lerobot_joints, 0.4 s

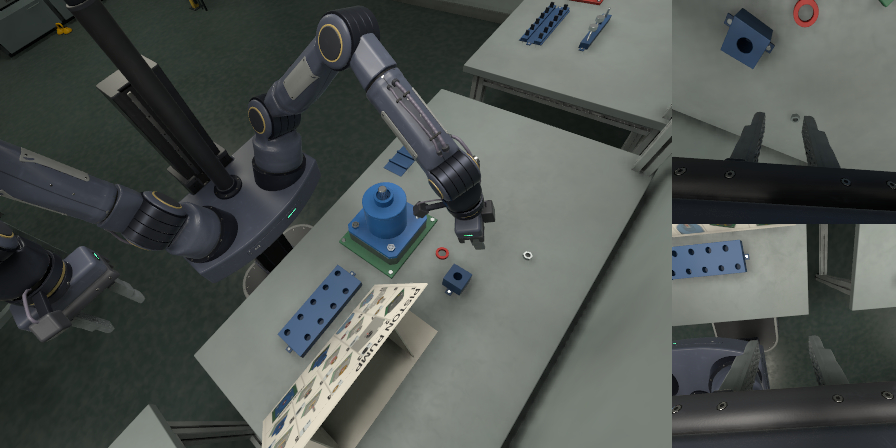R joints 2 -12 2 97 -20 95 -1, 302 -320 1202, 0 0 -100, 0 -100 0, 50. L joints -2 46 0 74 -41 49 -126, 640 247 954, 29 17 -94, -50 86 0, 38. Torso joints 539. Base. Camera 733 -143 1649, -46 28 -84, 74 65 -19
{"right_j1.pos": 1.6, "right_j2.pos": -12.3, "right_j3.pos": 2.1, "right_j4.pos": 97.4, "right_j5.pos": -19.6, "right_j6.pos": 94.5, "right_j7.pos": -1.3, "right_grip.pos": 46, "left_j1.pos": -1.9, "left_j2.pos": 46.5, "left_j3.pos": 0.2, "left_j4.pos": 74.1, "left_j5.pos": -41.0, "left_j6.pos": 49.1, "left_j7.pos": -126.0, "left_grip.pos": 35, "t1.pos": 538.7, "forward.pos": 0.0, "left.pos": 0.0, "turn_left.pos": 0.0}

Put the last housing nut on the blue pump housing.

{"right_j1.pos": 1.6, "right_j2.pos": -12.3, "right_j3.pos": 2.1, "right_j4.pos": 97.4, "right_j5.pos": -19.6, "right_j6.pos": 94.6, "right_j7.pos": -1.3, "right_grip.pos": 46, "left_j1.pos": 7.6, "left_j2.pos": 60.6, "left_j3.pos": 6.3, "left_j4.pos": 51.1, "left_j5.pos": -38.6, "left_j6.pos": 51.9, "left_j7.pos": -147.0, "left_grip.pos": 35, "t1.pos": 538.7, "forward.pos": 0.1, "left.pos": 0.1, "turn_left.pos": 0.0}
